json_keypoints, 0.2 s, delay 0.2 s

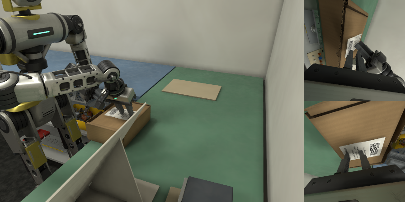R 480 20 89, 1 43 -90, -100 -5 -3, 30. L 384 25 109, 90 -9 -43, 44 2 90, 10. Base. Camera 918 -624 511, -41 80 -44, 89 45 0
{"right": {"points": [478.9, -31.4, 197.8, 505.0, 21.4, 90.2, 454.7, 18.7, 88.5]}, "left": {"points": [276.7, 35.0, 161.6, 390.9, 24.8, 123.0, 377.7, 24.3, 95.9]}, "base": [0.0, 0.0, 0.000]}

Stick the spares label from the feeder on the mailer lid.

{"right": {"points": [474.6, -32.6, 192.3, 504.8, 20.0, 85.7, 454.9, 17.4, 82.1]}, "left": {"points": [304.5, 16.1, 151.9, 416.0, 21.3, 105.4, 401.0, 20.6, 79.2]}}
